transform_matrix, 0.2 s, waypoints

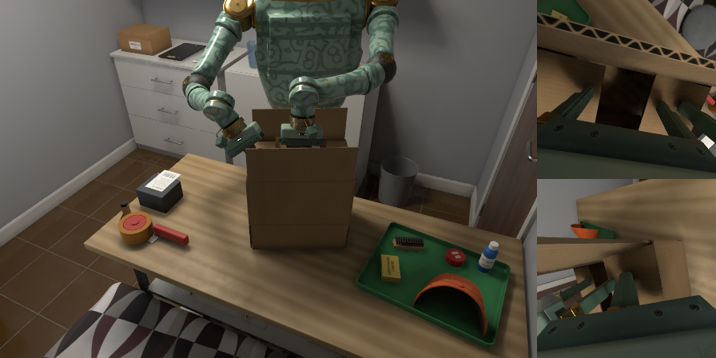R 550 -139 288, 27 57 -78, 0 -81 -59, 0. L 540 -37 284, 18 -4 -98, 3 -100 5, 110. Base. Camera 1455 -68 919, -80 -5 -60, -5 100 -2
right matrix: 0.964 -0.003 0.266 0.550 -0.160 -0.806 0.570 -0.139 0.212 -0.592 -0.778 0.288; gripper: 0.000
left matrix: 0.982 0.027 0.185 0.540 0.035 -0.999 -0.040 -0.037 0.184 0.046 -0.982 0.284; gripper: 0.110
base: 0.000 0.000 0.000

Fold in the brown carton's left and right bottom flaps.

right matrix: 0.964 -0.006 0.266 0.551 -0.159 -0.813 0.561 -0.139 0.213 -0.583 -0.784 0.286
left matrix: 0.982 0.027 0.185 0.540 0.027 -1.000 0.003 -0.037 0.185 0.002 -0.983 0.280
